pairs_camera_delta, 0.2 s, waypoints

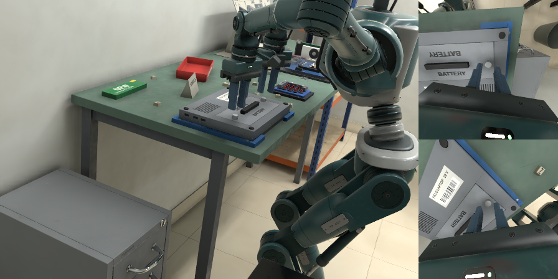R 170 -153 1391, -14 91 39, 88 -7 47, 26. L 72 -93 1218, -11 91 39, -69 22 -70, 26. Base. Camera 461, 12 -91 -39

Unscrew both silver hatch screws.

R: position x=-1 y=+8 z=+5 rotation rx=-0.9 ry=+6.5 rz=+2.8 | L: position x=-1 y=+15 z=+6 rotation rx=-0.7 ry=+5.0 rz=+2.1 | base forward=+0 left=+0 turn_left=+0.0
